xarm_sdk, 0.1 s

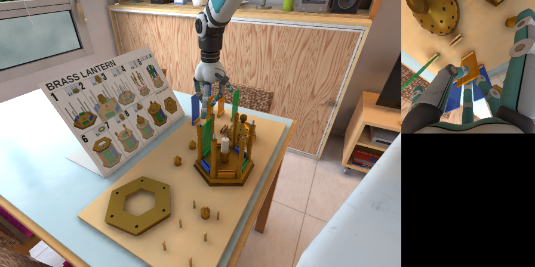R 678 -153 114, 0 0 -100, 94 34 0, 3, tips 0 -8 146, 108 -35 134, 6 8 148, -6 8 148, -107 -35 133. Camera 146 329 488, 63 -52 -58, -64 -77 -1
arm.set_servo_cartesian([677.8, -153.4, 114.0, -180.0, 0.1, 110.2])
arm.set_gripper_position(16)
arm.move_thumb(0.0, -8.2, 146.1)
arm.move_index(107.5, -34.7, 133.6)
arm.move_middle(6.3, 8.0, 148.0)
arm.move_ring(-6.4, 7.9, 147.8)
arm.move_little(-107.5, -34.9, 133.5)

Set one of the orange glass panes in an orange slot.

arm.set_servo_cartesian([677.7, -153.8, 115.4, -180.0, 0.1, 110.2])
arm.set_gripper_position(0)
arm.move_thumb(0.0, -4.3, 143.7)
arm.move_index(101.5, -32.7, 138.6)
arm.move_middle(2.1, 3.4, 144.1)
arm.move_ring(-2.1, 3.3, 143.9)
arm.move_little(-101.5, -32.9, 138.5)
